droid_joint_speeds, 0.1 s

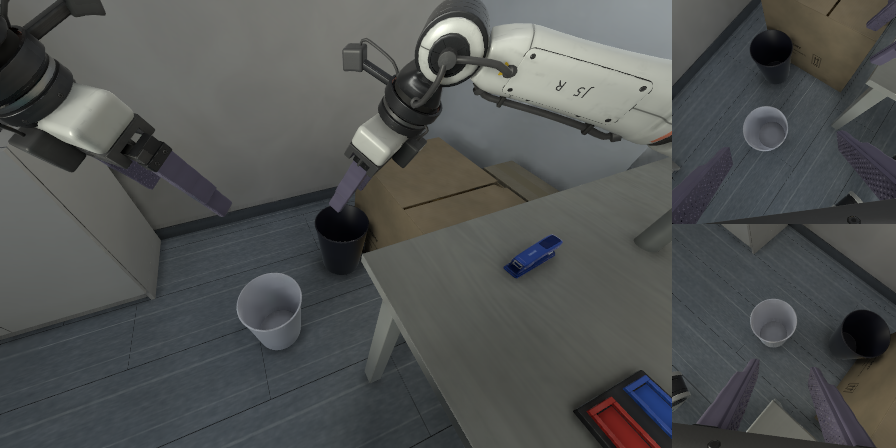R joints 96 34 -82 100 -90 76 16, 515 -46 139, 26 33 -91, 79 -62 0, 60. L joints 97 58 -69 120 -87 91 35, 455 197 199, 37 -20 -91, -47 -88 0, 128. Torso joints 214. Base. Head -3 46. Camera 151 -4 435, 70 -4 -72, -5 -100 0

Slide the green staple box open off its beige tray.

[0.01, 0.00, 0.00, 0.01, 0.00, 0.00, 0.01, 0.53, 0.00, 0.01, 0.01, 0.01, 0.01, 0.00, 0.00, 0.00, 0.000, -0.019, 0.000, -0.13, 0.00, 0.00]
